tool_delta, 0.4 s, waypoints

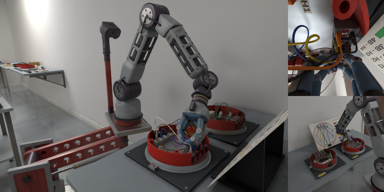R 145 336 588, -38 71 -60, 77 -12 -62, 0, tips 17 -6 142, 18 6 149, -18 7 146, -18 -7 146. Base. Camera 414, -1 27 96, 100 2 0

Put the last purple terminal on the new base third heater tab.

R500499500502500499500t501525485i500449454m500454462r500547461 B500500500
